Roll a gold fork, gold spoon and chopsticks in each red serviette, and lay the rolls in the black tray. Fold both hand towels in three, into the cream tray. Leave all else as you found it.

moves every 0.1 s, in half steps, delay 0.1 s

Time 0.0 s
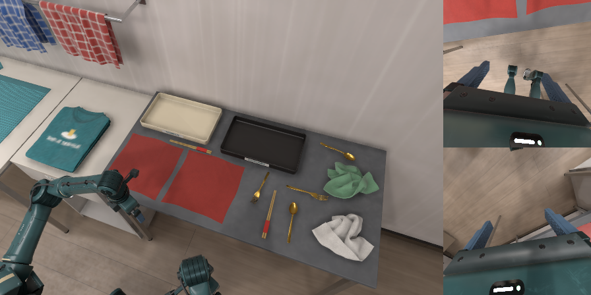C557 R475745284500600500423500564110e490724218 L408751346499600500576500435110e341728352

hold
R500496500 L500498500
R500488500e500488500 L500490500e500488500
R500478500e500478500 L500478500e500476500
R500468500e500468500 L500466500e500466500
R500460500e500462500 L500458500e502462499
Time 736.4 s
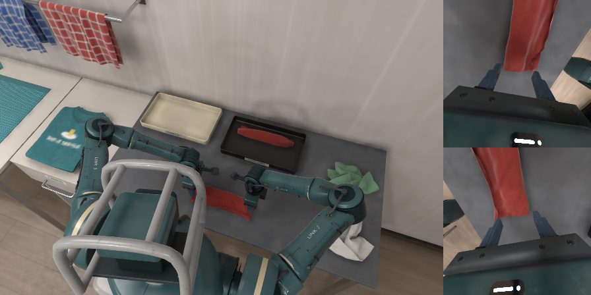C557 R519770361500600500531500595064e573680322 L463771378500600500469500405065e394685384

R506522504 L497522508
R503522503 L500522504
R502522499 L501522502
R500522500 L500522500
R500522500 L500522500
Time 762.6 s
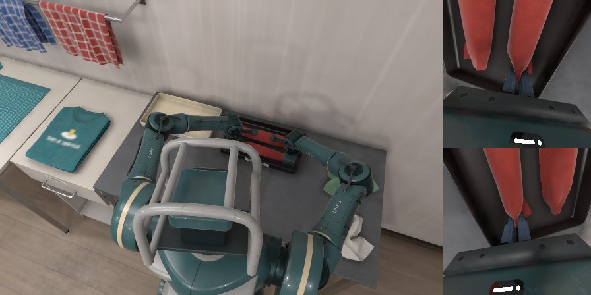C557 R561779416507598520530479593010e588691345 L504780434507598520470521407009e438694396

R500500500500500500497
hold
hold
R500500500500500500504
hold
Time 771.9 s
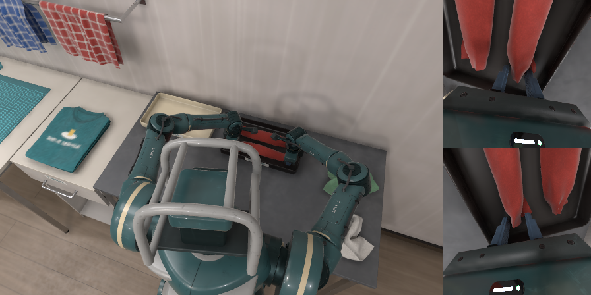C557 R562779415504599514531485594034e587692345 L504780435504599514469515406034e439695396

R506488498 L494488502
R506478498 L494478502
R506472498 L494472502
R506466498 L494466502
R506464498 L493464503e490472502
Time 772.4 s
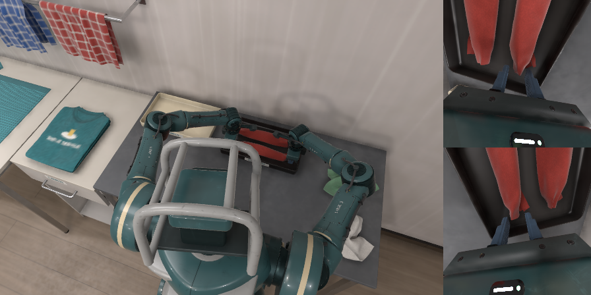C557 R563773415504599514530486594034e589688344 L502773435504599514469514406034e437692396

R506462500 L494464500
R506466498498502501503 L494466500
R504472499 L496472501
R504478499 L496478501
R502490499 L498490501
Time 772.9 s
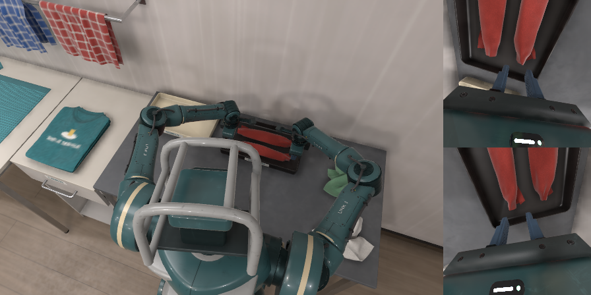C557 R565764414504599513531486594037e591684342 L501765436504599514469514406034e434686396

L500496500
hold
R500500500
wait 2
R503480486496492500500 L506480487496510501500
R506460472491482499500 L511458472493518503500
R506456461492480501500 L515450462491520506500
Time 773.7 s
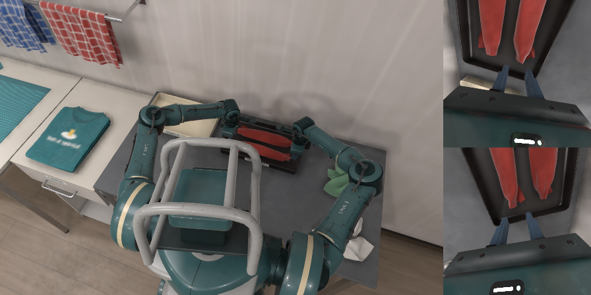C557 R565762413504599512528488595037e592683341 L501763434504599512467513407034e434685396

R507466457492478501500 L515460457491520506500
R505482453492476501500e524482473 L519476456495522504500
R501496448494474500500e525486471 L521492451495524504503
R501504442494470500500e526490468 L523498444495524504500
R500506435494468500500 L526498440497524503500e516488498
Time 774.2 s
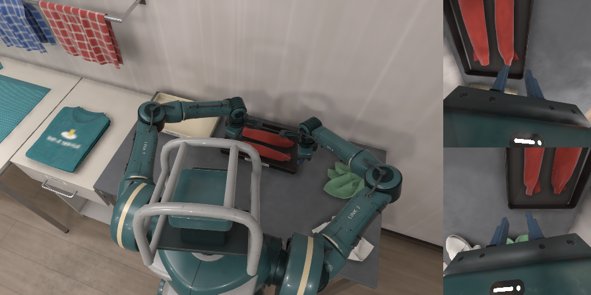C557 R567755400502600506504494600037e600676332 L506754421501600505446505416037e436681396

R499508432496466500500 L528498435498526501500e516488498
R496508431496464500500 L529498433496526501500
R496510429496464500500 L531500430496526501500
R496510429496464501500 L531500432498526501500
R496508431496464501500 L528500435499526503500
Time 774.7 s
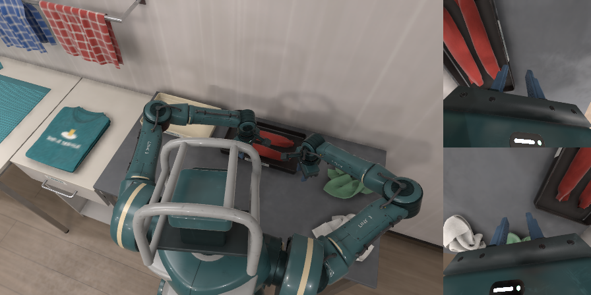C557 R566757382501600503474498597037e607676323 L514754405501600502429502430037e441679396

R495508433496464501503 L527500438497526503503
R496508439498466501500 L524500441496524501500e530496495
R496508446497468499500 L523500448498522501500
R495506455497470499500 L520500458500522500500
R497506465498474501500 L515500466498520501500
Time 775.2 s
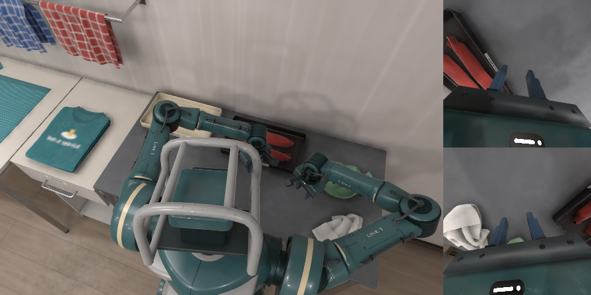C557 R566759365500600501444499583040e613677312 L521753389500600501414500448040e449678394

R498504479498486501500 L508500482
L503500492
hold
R500500500
hold
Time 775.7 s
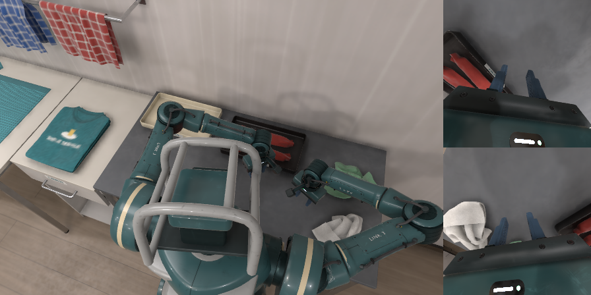C557 R565760360500600500434500575040e614678309 L523753384500600500410500456040e451679394

B499498500
B498494500
B497489500
B496485500
B495481500
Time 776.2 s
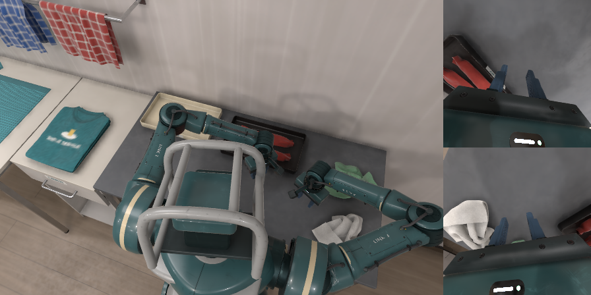C557 R569760358500600500434500576040e617678307 L527753382500600500410500456040e455679391

B494477500
B494473499
R502500499 B493471499
B492468500
B491466500
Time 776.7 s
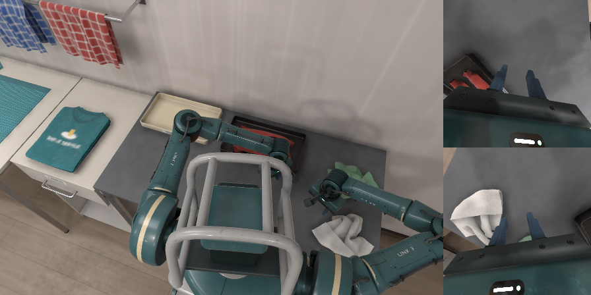C557 R580760350500600500435500576040e627678300 L538753374500600500410500456040e465679385

B491464500
B491463499
B490463499
B490463499
B491463500
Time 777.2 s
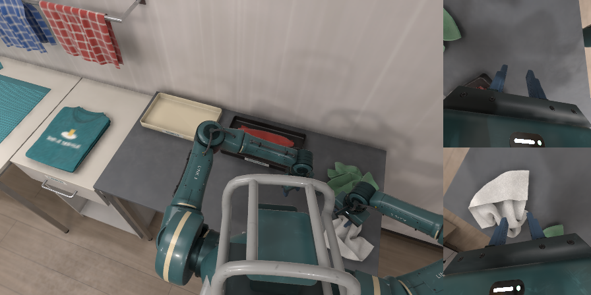C557 R598760339500600500435500576040e644678289 L556753363500600500410500456040e482679374

B491464500
B491466500
B492467499
B493470499
B493473500
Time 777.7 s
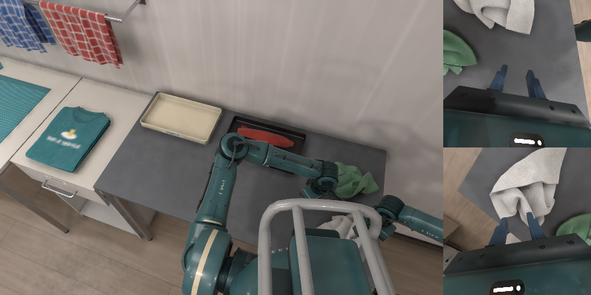C557 R614760328500600500435500576040e661678278 L572753352500600500410500456040e499679363

B494477500
B495480500
B496485500
B497488500
B498493500
